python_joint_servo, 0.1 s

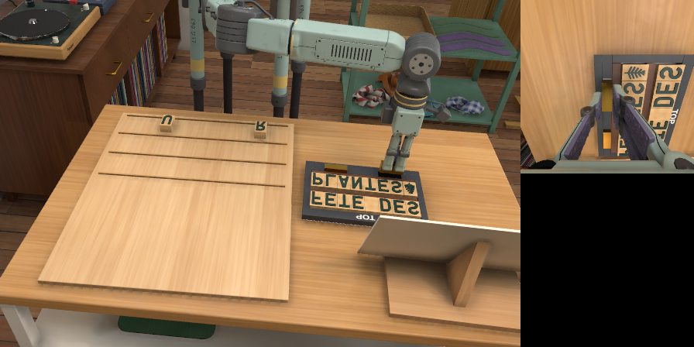R joints -22 107 -95 73 -73 90 -7, 533 525 63, 0 0 -100, 98 21 0, 16. Torso joints 618. Base. Camera 1446 511 728, -73 -23 -64, -33 94 3
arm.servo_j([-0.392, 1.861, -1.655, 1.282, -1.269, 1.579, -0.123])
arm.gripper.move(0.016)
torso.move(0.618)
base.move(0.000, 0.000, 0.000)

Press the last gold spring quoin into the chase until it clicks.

arm.servo_j([-0.388, 1.851, -1.661, 1.295, -1.277, 1.566, -0.117])
arm.gripper.move(0.007)
